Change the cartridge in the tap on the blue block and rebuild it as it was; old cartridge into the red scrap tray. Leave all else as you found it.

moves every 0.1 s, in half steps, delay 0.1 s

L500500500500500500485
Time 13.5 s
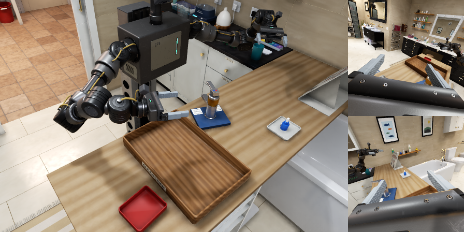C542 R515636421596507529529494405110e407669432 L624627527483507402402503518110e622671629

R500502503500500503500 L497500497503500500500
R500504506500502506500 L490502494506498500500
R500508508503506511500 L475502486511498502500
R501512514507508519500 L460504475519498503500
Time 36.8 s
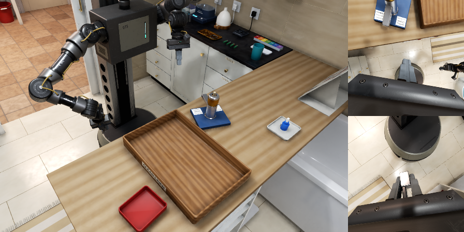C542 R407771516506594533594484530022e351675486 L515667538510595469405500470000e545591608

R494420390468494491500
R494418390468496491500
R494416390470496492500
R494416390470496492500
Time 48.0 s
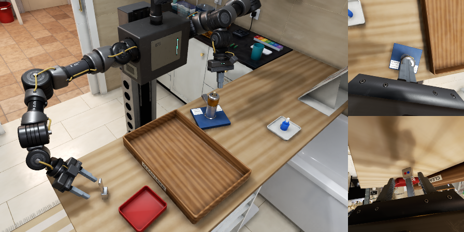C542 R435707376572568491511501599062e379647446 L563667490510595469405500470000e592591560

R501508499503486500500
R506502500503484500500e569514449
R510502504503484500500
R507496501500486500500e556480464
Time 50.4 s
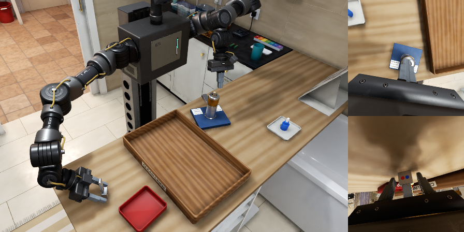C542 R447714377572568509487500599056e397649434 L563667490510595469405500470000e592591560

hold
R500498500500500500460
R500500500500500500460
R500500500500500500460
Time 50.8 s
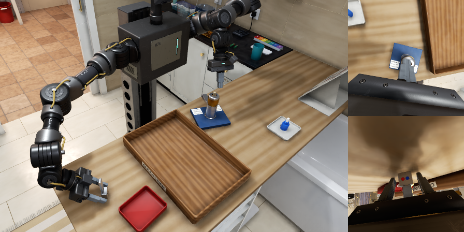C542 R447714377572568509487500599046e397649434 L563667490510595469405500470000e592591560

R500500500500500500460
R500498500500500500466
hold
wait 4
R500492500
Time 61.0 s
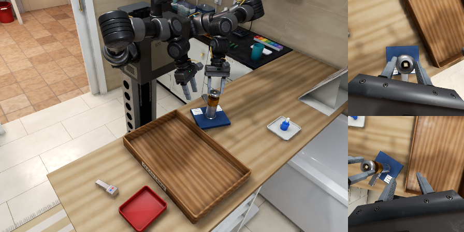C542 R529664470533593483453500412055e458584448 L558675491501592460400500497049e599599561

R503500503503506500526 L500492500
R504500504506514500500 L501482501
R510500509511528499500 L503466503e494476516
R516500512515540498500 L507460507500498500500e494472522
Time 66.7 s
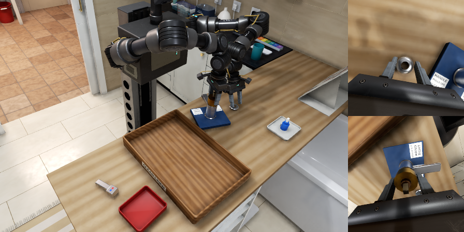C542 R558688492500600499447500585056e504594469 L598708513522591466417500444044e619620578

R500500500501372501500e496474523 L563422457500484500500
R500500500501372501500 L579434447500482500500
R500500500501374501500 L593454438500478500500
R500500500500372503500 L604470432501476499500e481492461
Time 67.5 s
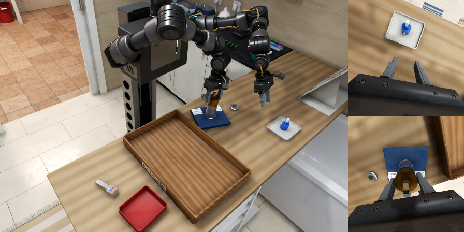C542 R558688492500600500423500436056e503586478 L631691491531591474436501423044e612615566

R500500500499372501500e502498504 L587502441498480496500
R500500500499374501500 L572502452496484496500
R500500500499374501500e503500503 L556506464496488496500
R500500500499372501500 L542512473498490496500
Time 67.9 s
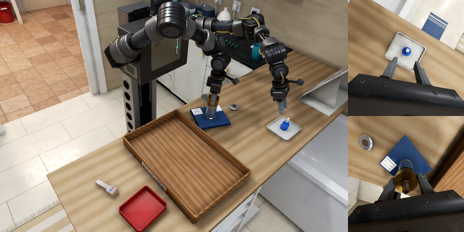C542 R558688492500600500487500401056e503586478 L646691481535591478446500416044e606619555

R500500500500374500500e500500500 L526518483500494497500
R500500500500372500500e501502499 L512518489
R500500500500374500500e500502497
R500500500500374500500e500502497
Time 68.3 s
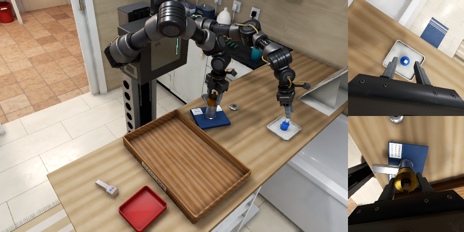C542 R558688492500600500574500433056e503586479 L652694477538590479450500414044e602625548

R500500500500374500500
R500500500500374500500e500500500
R500500500500380500500
R500500500500394500500
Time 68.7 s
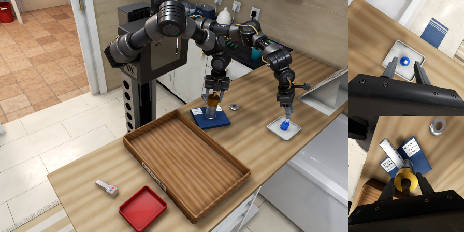C542 R558688492500600500599500511056e503585479 L652694477538590478450500414044e602625548

R500500500500430500500
hold
R500500500500494500500
hold
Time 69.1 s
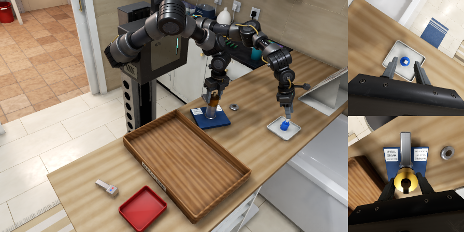C542 R558688492500600500587500549056e503584481 L652694477538590478450500414044e602625548

hold
R500500500500500500512 L501508499500514500500
R500500500500508500500 L501516496500528500500
R500500500500542500500 L503530497500532500500
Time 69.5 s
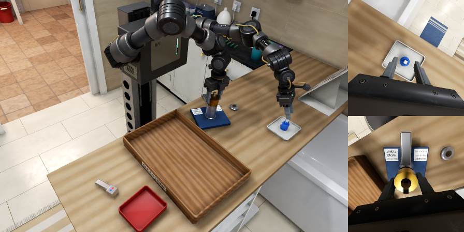C542 R558688492500600500588500548058e503584481 L652696477536590475442501418044e604625550

R500500500500582500500 L501538499499528501500
R500500500500614500500 L501536499499518501500
R499500499500628500500 L500524497500508500460
R500500500499634499500 L499512499500502500460
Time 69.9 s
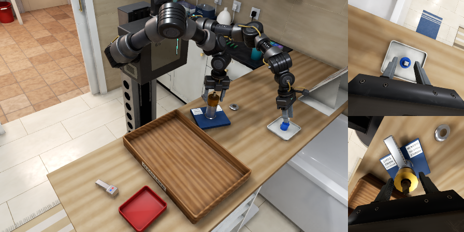C542 R558688492499600500599501483068e503588476 L653702477532590471432500427044e607628553

R500500500499632499500 L499504499500500500460
R500500500500634500500 L500500500500500500461
R500500500500634500500e503522479
R500500500500632500500
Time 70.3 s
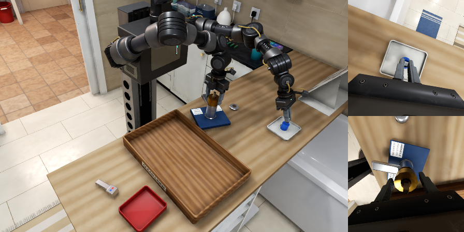C542 R558688492500600500558500419068e503591472 L653703477532590471432500427010e607629553

R500500500500634500500
R500500500500634500500
R500500500500634500500
R500500500500634500500e505522486
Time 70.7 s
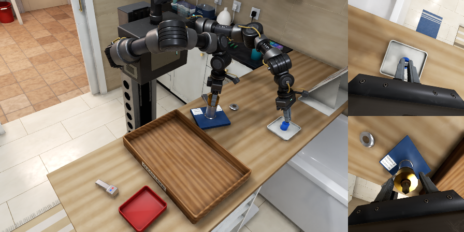C542 R558688492500600500462500407068e504598466 L653703477532590471432500427009e607628553

R500500500499634501500
R500500500499634501500
R499500501500632500500e503506497
R500500500499632499500e500500500
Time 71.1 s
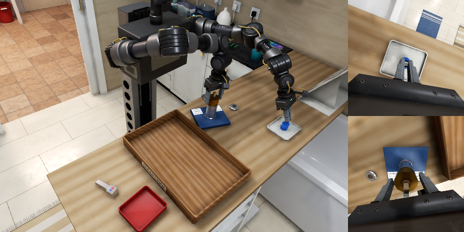C542 R558688492500600500404500472068e505601464 L653703477532590471432500427009e607628553

R500500500500632500500e499492504
R500500500500634500500
R500500500500634500500e500496503
R500500500500632500500
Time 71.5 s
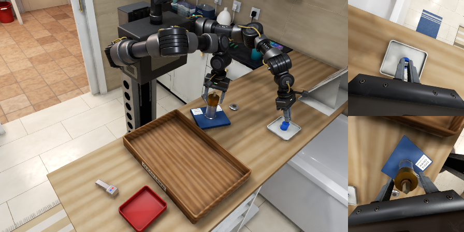C542 R558688492500600500412500548068e505601464 L653703477532590471432500427009e607628553

R500500500500632500500e500494506
R500500500500626500500e499498501
R500500500500612500460
R499500501500572500460
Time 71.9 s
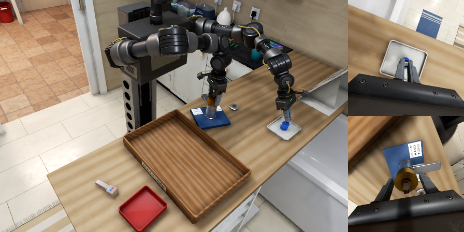C542 R558688492500600500487500599068e505601465 L653703477532590471432500427009e607629553

R499500499500534500460
R500500500500508500460
R500500500500500500490
R500500500500498500490
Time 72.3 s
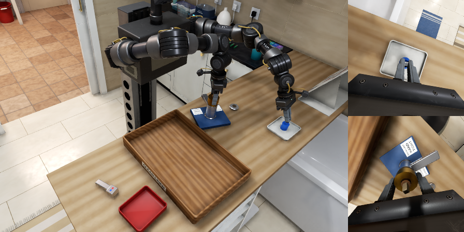C542 R558688492500600500502500600055e505602464 L653703477532590471432500427009e607629553

R500500500500492500490
R500500500500460500500
R500500500500422500500e496482510
R500500500500390500500
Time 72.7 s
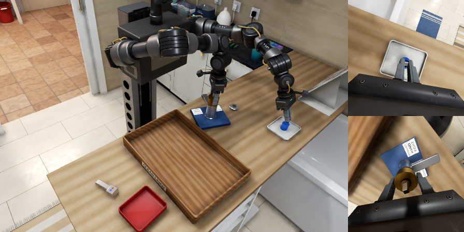C542 R558688492500600500477500597055e505601465 L653703477532590471432500427009e607629553

R500500500500378500500
R500500500500374500500e495474517
R500500500500374500500 L500500500
R500500500500372500500
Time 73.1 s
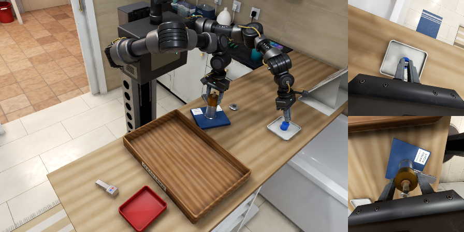C542 R558688492500600500413500549055e504596468 L653703477532590471432500427009e607628553

R500500500499372501500
R500500500499372501500e497474524
R500500500499372501500
R500500500499372501500e496474529
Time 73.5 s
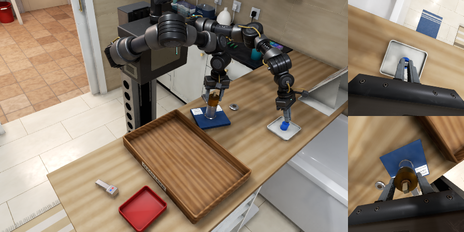C542 R558687492500600500406500466055e503591471 L652703477532590471432500427009e607628553

R500500500499374501500
R500500500499374501500
R500500500499374501500e499476531
R500500500499374501500
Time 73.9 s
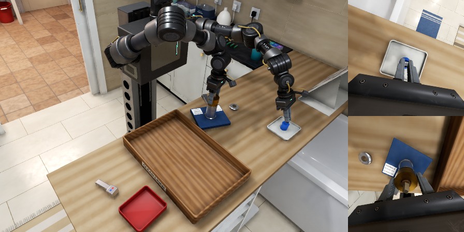C542 R558687492500600500463500407055e503587476 L653703477532590471432500427009e607629553

R500500500500372500500e500486518
R500500500500374500500
R500500500500374500500e501498501
R500500500500372500500e501502499
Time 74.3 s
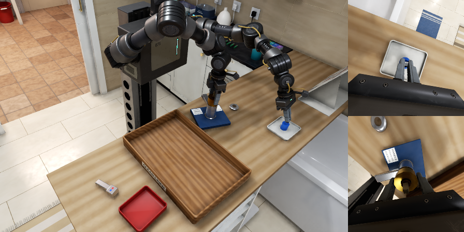C542 R558687492500600500546500411055e503585479 L653703477532590471432500427009e607628553

R500500500500374500500e500502497
R500500500500374500500e500502497
R500500500500374500500
R500500500500372500500e500500500
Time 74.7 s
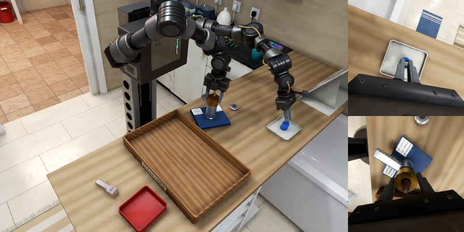C542 R558687492500600500597500476055e503585479 L653703477532590471432500427009e607628553

R500500500500374500500
R500500500500380500500
R500500500500392500500
R500500500500430500500
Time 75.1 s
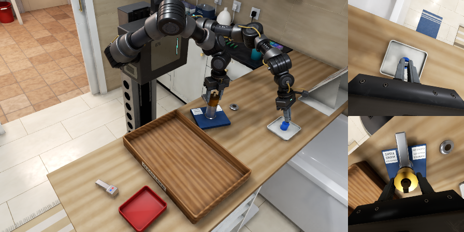C542 R558687492500600500585500553055e503583482 L653703477532590471432500427009e607628553

hold
hold
hold
R500500500500500500512 L500492500
R500500500500506500500 L499480501
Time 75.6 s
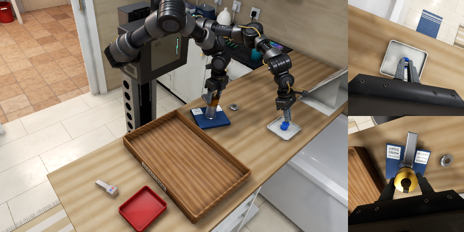C542 R558687492500600500577500563055e502583482 L653703477532590471432500427009e607628553

R500500500500542500500 L495456506
R500500500500584500500 L485436514
R499500501500614500500 L472416529
R499500501500626500500 L457404542
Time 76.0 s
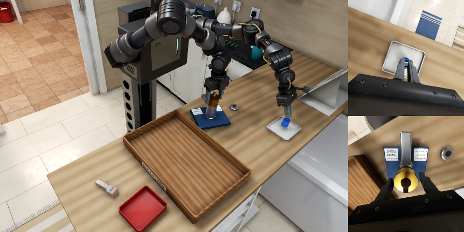C542 R558687492500600500595500532067e503585479 L651694478532590471432500427009e608621557

R500500500500632500500 L442396559
R500500500499634499500 L428398572e511416584
R500500500499634499500 L413410586e505414593
R499500501500634500500 L402424595e497414594
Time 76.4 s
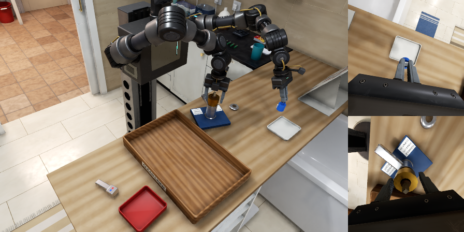C542 R558687492500600500585500447067e503590473 L639674490532590470432500427009e610604573

R499500501500632500500 L398448599e488420591
R500500500500634500500 L397468601e485432586
R500500500500634500500 L398488602e489450576
R500500500500632500500 L399498598e481450566
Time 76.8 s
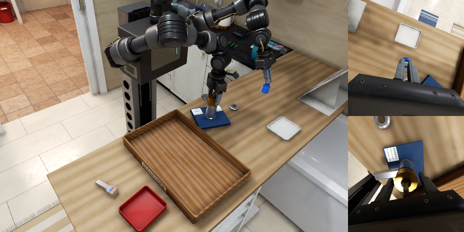C542 R558687492500600500512500401067e504595469 L619665509533590470432500427009e608591590

R500500500500632500500 L408502592e476452557
R500500500500632500500 L416502583e477462547
R499500499499634501500 L429502571e484474536
R500500500499634501500e505516491 L444502554e486480525
